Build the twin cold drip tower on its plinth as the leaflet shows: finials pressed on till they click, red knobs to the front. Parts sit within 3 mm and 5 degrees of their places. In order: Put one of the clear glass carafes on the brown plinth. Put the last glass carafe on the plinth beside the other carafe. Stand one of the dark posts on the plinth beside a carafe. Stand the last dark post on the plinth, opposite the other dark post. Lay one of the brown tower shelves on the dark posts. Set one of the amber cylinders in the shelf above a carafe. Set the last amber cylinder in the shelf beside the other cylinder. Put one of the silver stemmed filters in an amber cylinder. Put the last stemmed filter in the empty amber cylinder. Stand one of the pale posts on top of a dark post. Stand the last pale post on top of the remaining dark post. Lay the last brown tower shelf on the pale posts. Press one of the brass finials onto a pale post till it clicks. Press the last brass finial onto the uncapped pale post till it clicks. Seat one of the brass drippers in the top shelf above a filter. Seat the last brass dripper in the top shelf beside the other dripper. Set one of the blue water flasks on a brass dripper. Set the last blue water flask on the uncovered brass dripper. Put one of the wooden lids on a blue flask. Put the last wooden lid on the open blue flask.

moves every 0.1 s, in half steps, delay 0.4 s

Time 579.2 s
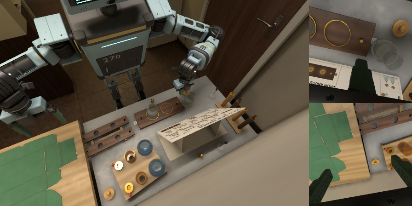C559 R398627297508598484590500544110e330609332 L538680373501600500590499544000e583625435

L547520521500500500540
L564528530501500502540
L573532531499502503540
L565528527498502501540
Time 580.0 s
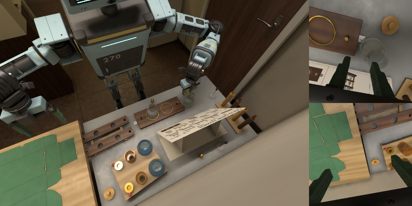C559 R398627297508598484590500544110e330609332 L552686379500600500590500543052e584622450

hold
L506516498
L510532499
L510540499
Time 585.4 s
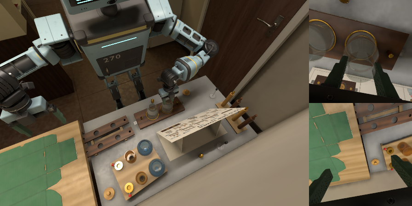C559 R398628297508598484590500544110e330609332 L519694367503600493590500543048e576638421

hold
hold
hold
L502474499
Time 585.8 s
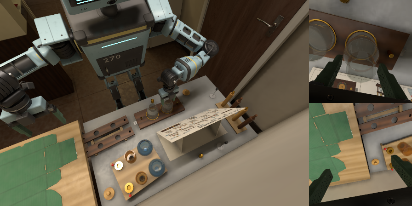C559 R398627297508598484590500544110e330609332 L518694367503600493590500543066e576638421

L504448501
L518430498
L535426499503500501500e521452514
L556424499
L570428497503500501484
L579436498
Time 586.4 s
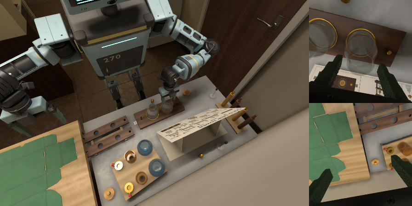C559 R398627297508598484590500544110e330609332 L519687367503600492590500543066e577634421

L587444495503500501500
L595458495503500501500
L597474496503500501500
L601486495503500501500
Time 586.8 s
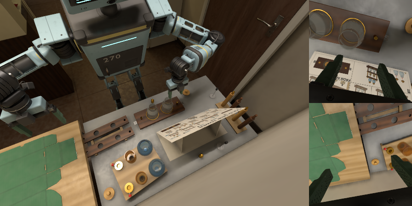C559 R398628297508598484590500544110e330609332 L532671367503600494590500543051e582623429

L603496494
L603500494e504484526
L604500496502498499500
L603498494503498501500
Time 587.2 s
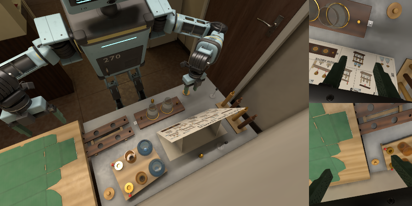C559 R398628297508598484590500544110e330609332 L553663366502600496590500543050e585618438

L605500494
L601504493
L603506494502500499500
L601510495
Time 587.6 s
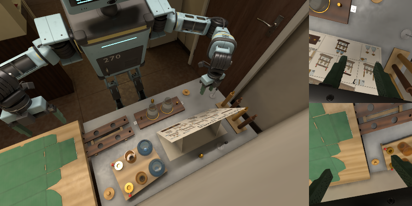C559 R398627297508598484590500544110e330609332 L575663364501600497590500544050e585615442

L603514493
L601518493500500500500
L596520492e495496451
L580518493502500499500
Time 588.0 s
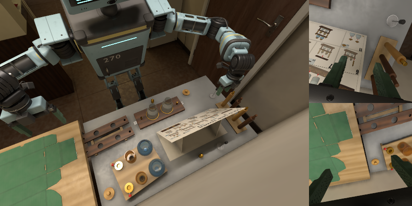C559 R398627297508598484590500544110e330609332 L598664363500600499590500544050e585616439

L561514495
L532510496
L510504497
hold
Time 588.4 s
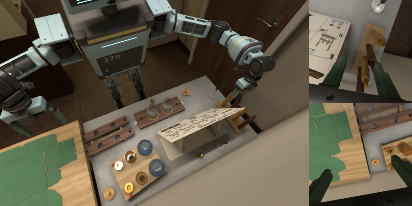C559 R398627297508598484590500544110e330609332 L619668362499600500590501544050e584615429

hold
L502522499
L505544496
L503558497
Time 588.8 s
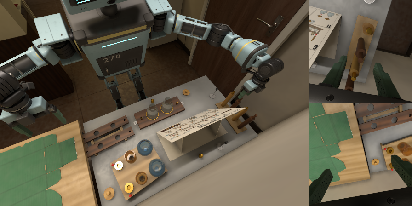C559 R398628297508598484590500544110e330609332 L625669362499600500590500543050e583616426

L502560499499498498500
L500562500
L500558500
L499550498
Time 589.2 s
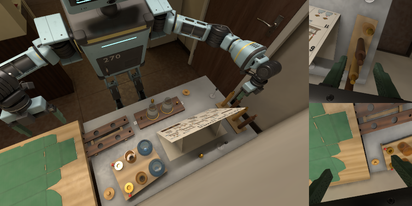C559 R398628297508598484590500544110e330609332 L626675361500600500590500544050e582619425

L500538500
L500520500
hold
hold
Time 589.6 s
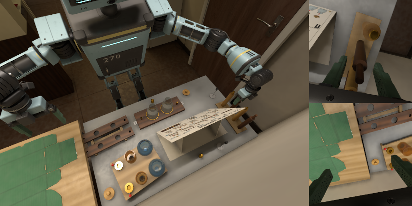C559 R398627297508598484590500544110e330609332 L626688362500600500590500544050e581624423

L500500500500500500460
L500500500500500500460
L500500500500500500460
L500500500500500500467
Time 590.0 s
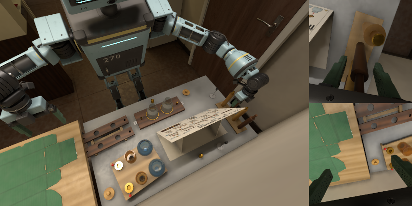C559 R398627297508598484590500544110e330609332 L626692361500600500590500544050e580625423

hold
hold
hold
hold
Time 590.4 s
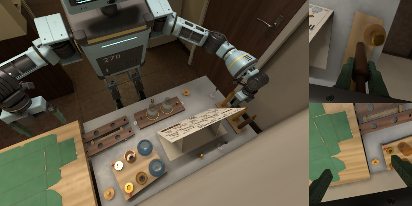C559 R398627297508598484590500544110e330609332 L626692361500600500590500544025e580625423

L500476500
L500452500
L500432500500502500500
L498426501e509464508
L500410500500504500500
L497398499500508500500
L485396499500508500500
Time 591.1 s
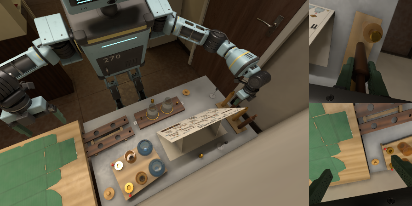C559 R398627297508598484590500544110e330609332 L626685361501600500590499544025e582622425

L466402498500508500500
L437426495501508502500
L412452492501508502500
L396478491502508499500e506496525
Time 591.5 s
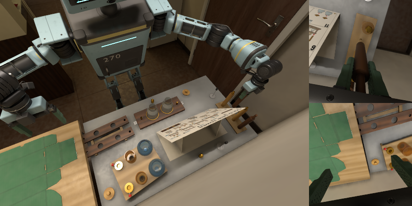C559 R398628297508598484590500544110e329609332 L625665361501600500592499540025e583613427

L392494490501508502500
L389500489501508502500
L388502490501506502500
L387504488501506502500
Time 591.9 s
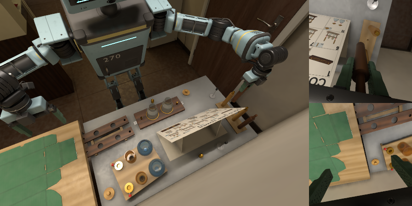C559 R398628297508598484590500544110e330609332 L610651360501600499594499535025e585611432

L387502488501508502500
L387500488501508502500e496500474
L387502488501506502500
L389502489500506500500
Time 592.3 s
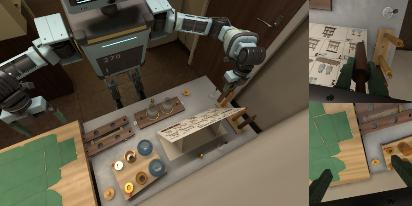C559 R398627297508598484590500544110e330609332 L587651358501600500595499530025e585612433

L389502489500508500500
L389500489501508502500e486496450
L389500487501506502500e484484444
L391500488500506500500e478490438
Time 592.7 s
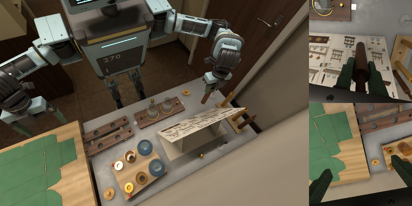C559 R398627297507598484590500544110e330609332 L562651355501600500597499525025e583613426

L389502489500508500500e472496433
L389500489500508500500e470482432
L389500489500506500500e462480426
L389500489501506502500e455490424
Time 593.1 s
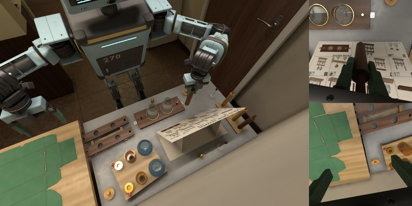C559 R398628297507599484590500544110e330609332 L539651353501600500598499520025e580612414

L389500489499508503500
L391508488500508500500
L394516490500508500500
L402538489500508500500
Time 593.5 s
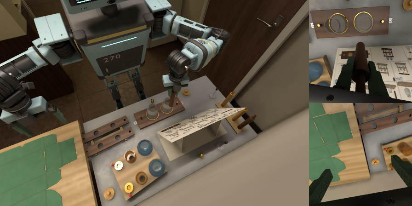C559 R398628297507599484590500544110e330609332 L515651351501600500599499515025e571609398

L417562491498508501500
L441584494498508501500
L467596496501508502500e476548491
L487588498501508502500
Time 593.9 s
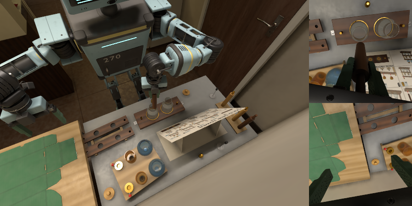C559 R398627297507598484590500544110e330609332 L492653349501600500600499509025e557611382

L497568499
L500536500498502501500
hold
hold
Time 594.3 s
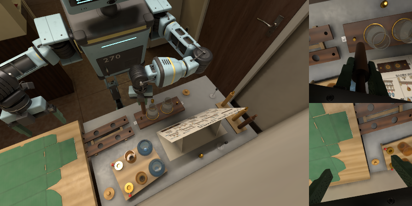C559 R398627297508598484590500544110e330609332 L480672348500600500600500503025e551621379

hold
L485504500
L471510501
L475516500
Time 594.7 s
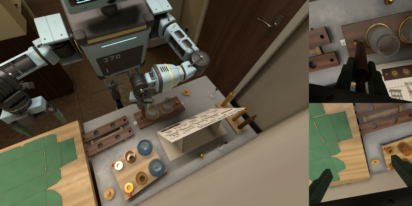C559 R398627297508598484590500544110e330609332 L480678348500600499600500501025e551624380

L489518499
L498518501
L500516500
L500510500
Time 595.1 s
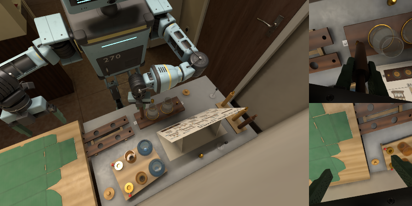C559 R398627297507598484590500544110e330609332 L476680348500600499600500501025e547625378

hold
hold
hold
L500512500
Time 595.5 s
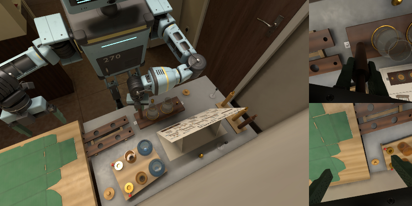C559 R398627297508598484590500544110e330609332 L476684348500600499600500501025e547627378

L500524500
L500526500
L502518499
L500510500
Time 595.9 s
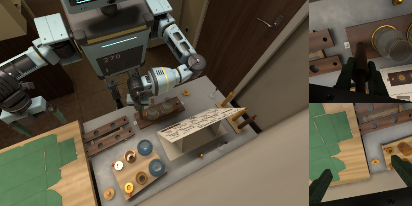C559 R398627297508598484590500544110e330609332 L476685348500600499600500501025e547628378

hold
hold
L502500499500500500517
hold
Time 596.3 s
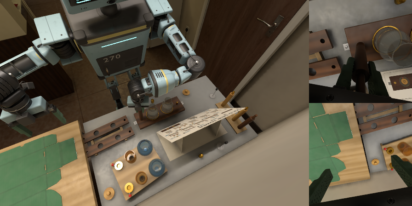C559 R398627297508598484590500544110e330609332 L476689348500600499600500501025e547630379

L500500500
hold
hold
hold
hold
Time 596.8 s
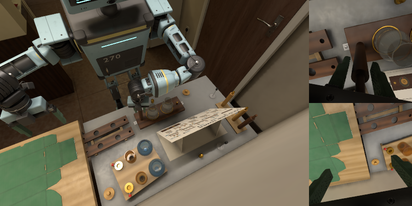C559 R398628297508598484590500544110e330609332 L476689348500600499600500501042e547630379

L500472500
L500442500e503464491
L500422500
L503418501
L518420496500496500500
L541426491500492500500
